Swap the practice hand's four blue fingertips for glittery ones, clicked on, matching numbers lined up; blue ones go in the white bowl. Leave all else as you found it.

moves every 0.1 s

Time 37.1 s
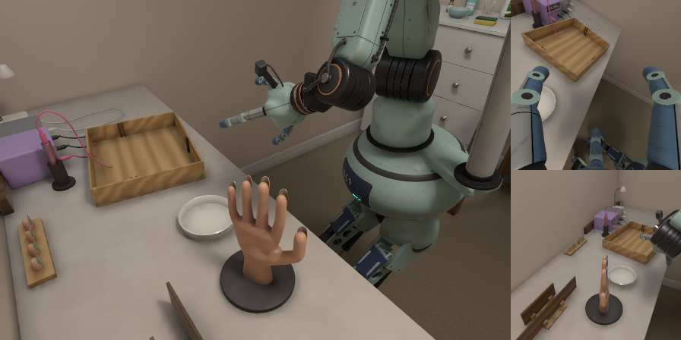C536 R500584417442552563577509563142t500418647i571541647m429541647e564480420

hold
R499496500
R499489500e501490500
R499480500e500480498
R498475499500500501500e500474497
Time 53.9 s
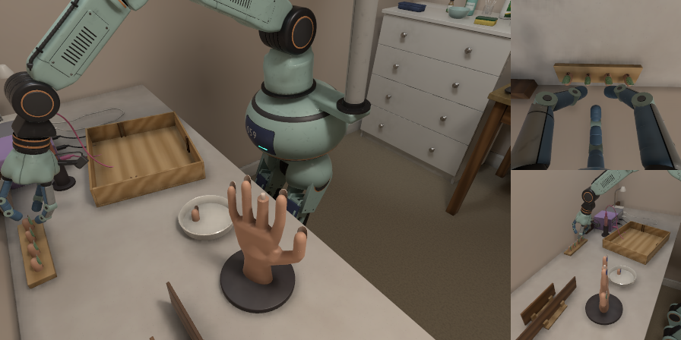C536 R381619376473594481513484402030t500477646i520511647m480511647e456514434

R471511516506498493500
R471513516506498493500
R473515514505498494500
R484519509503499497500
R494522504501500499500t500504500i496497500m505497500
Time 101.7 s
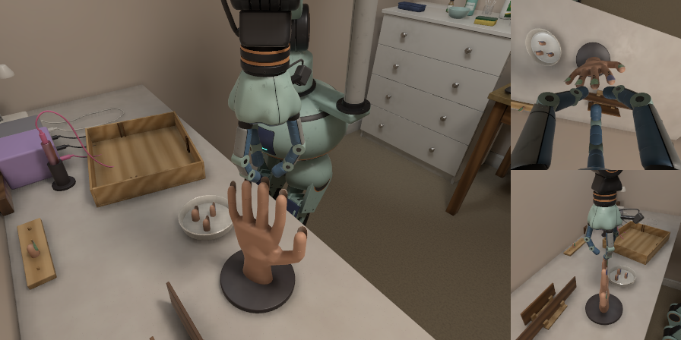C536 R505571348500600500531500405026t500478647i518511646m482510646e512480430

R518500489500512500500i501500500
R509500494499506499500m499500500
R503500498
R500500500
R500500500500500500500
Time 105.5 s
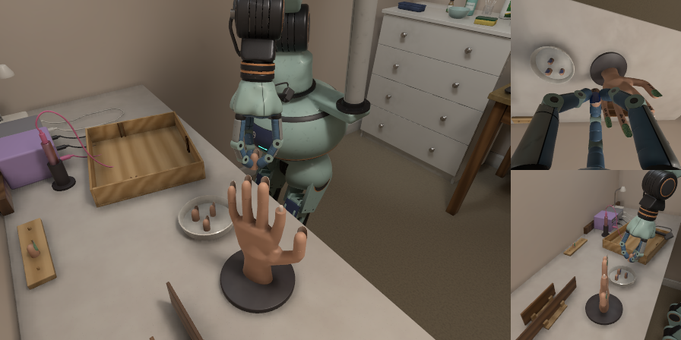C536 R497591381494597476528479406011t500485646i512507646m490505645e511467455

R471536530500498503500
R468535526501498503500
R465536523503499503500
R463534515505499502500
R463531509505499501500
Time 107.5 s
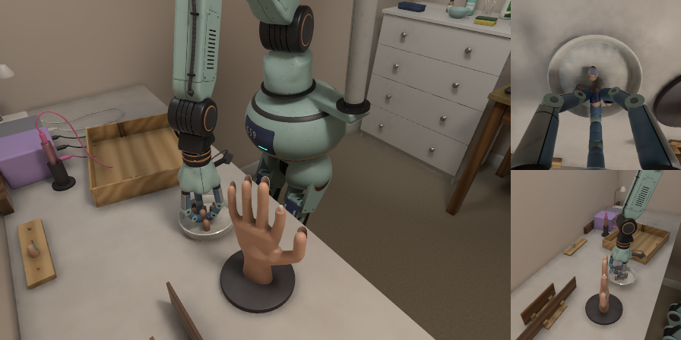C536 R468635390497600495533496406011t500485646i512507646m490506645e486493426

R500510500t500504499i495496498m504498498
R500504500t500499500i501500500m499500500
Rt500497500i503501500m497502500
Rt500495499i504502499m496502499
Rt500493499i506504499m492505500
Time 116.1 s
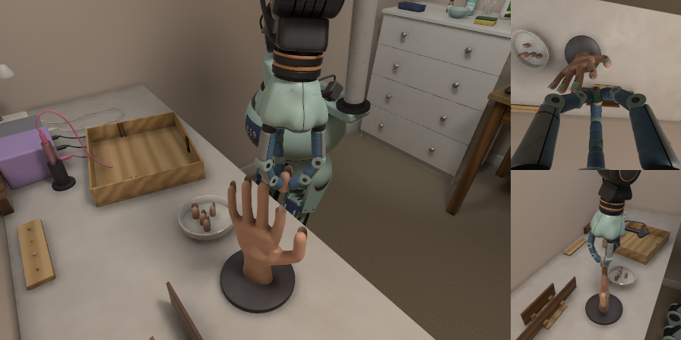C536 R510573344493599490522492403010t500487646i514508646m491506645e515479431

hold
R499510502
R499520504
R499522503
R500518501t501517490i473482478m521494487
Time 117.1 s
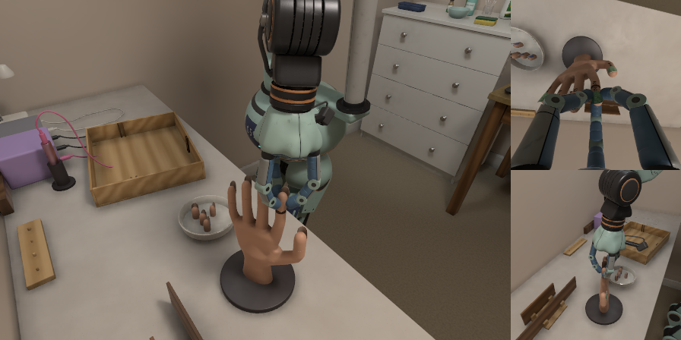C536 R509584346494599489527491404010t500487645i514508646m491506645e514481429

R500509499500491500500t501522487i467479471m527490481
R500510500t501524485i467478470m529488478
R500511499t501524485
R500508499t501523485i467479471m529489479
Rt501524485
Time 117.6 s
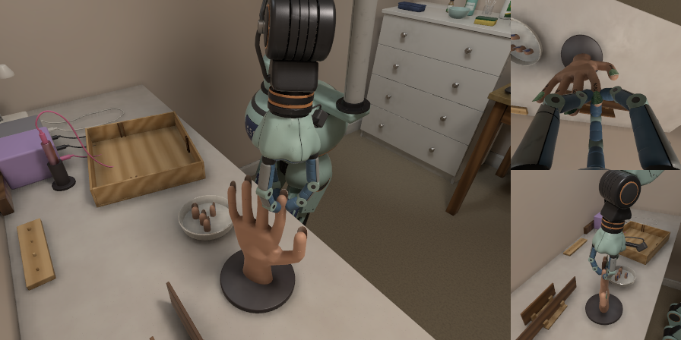C536 R509585346495599488534491407010t500487645i514508645m491505645e514481428

Rt500524484i468482474m530483474
hold
hold
R501503499
R501500499t500519489i475485482m524487482
R500500499t500507497i491494495m509495495
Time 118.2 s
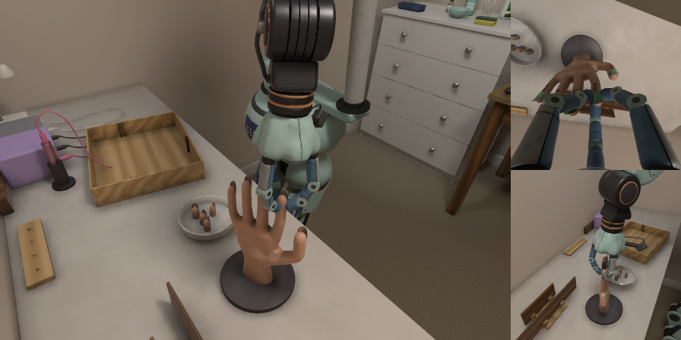C536 R509585346495599489535491407010t500487645i513508645m491504645e514481429

Rt500499500i500501500m499501500
Rt500498500i502502500m498502500
hold
hold
R501498500t500500499
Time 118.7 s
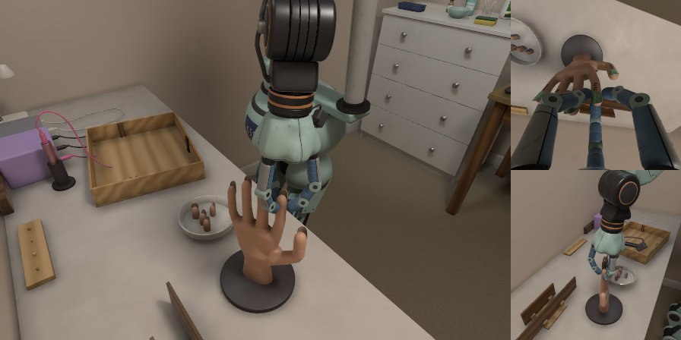C536 R509585345495599489534491407016t500484646i516510646m489506645e514481428

R501488500503500499500
R500477499506500498500t500500499i499500500m499500500
R499470500507499497500
R499468504505499497500t500494500i504502500m492505500
R497467516497497499500t500489501i509504501m488507501
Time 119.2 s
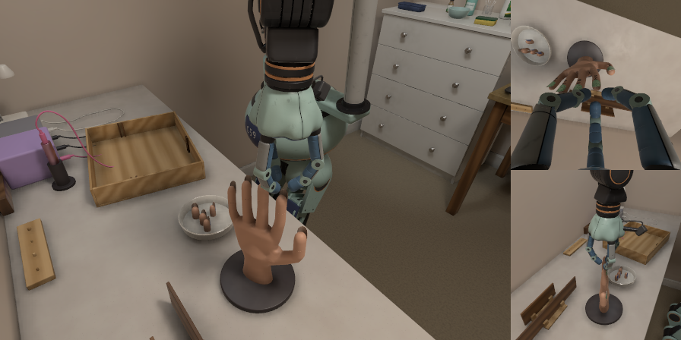C536 R509573346498600497535497406018t500482645i516510646m487507645e514480430

R495465529489494501500t500493502i506503501m492506501
R495466537484493502500t500485501i513507500m486509501
R495469537484493503500t500493501i506503500m493504501
R496477527488494503500t500487500i512507500m488507500
R498485517492496502500
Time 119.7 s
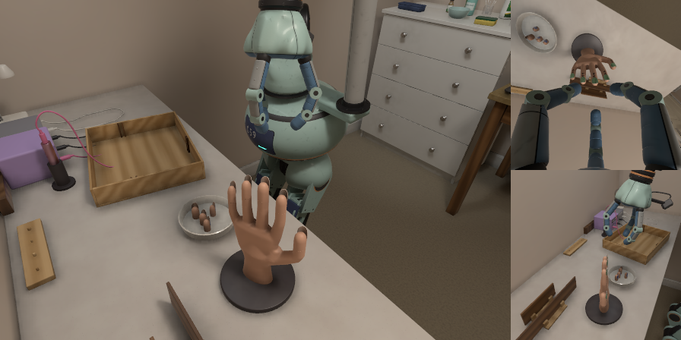C536 R507557362496596472546477414052t500465647i529517646m471517647e514465460

R499493508496498501500
Rm497502500
Rt500499500
hold
hold
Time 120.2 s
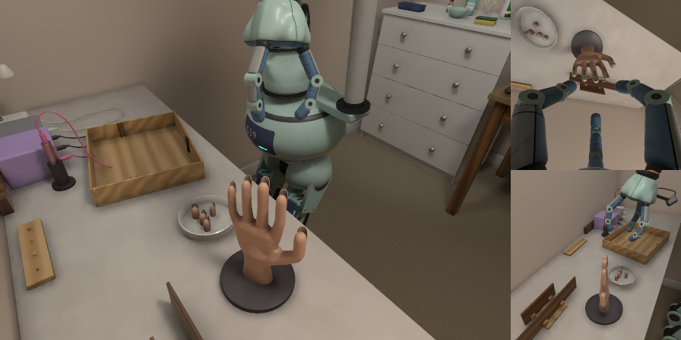C536 R507555364496595468548474416066t500459646i535521646m465520646e514463464

hold
hold
hold
hold
hold
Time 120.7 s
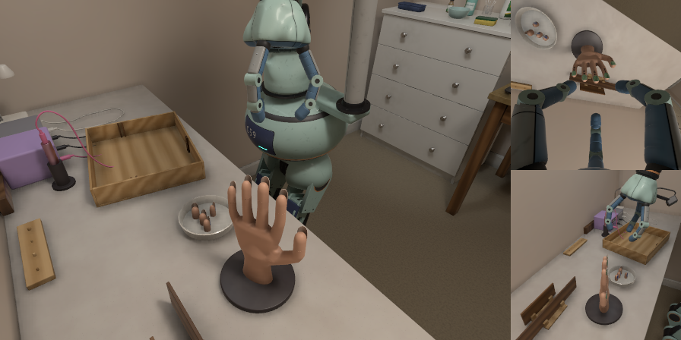C536 R507555364496595468548474416066t500459646i535521646m465520646e514464464

hold
hold
hold
hold
hold
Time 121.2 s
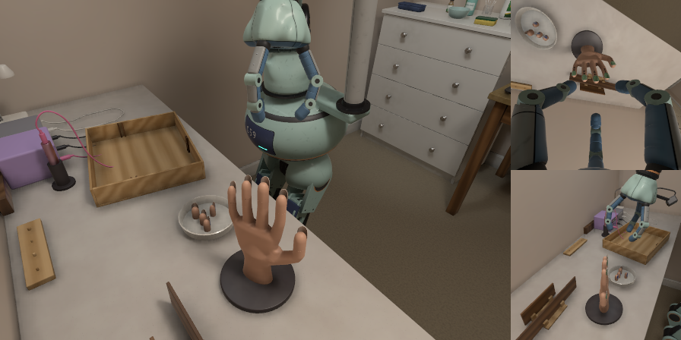C536 R507555364496595468548474416066t500459646i535521646m465520646e514464464

done
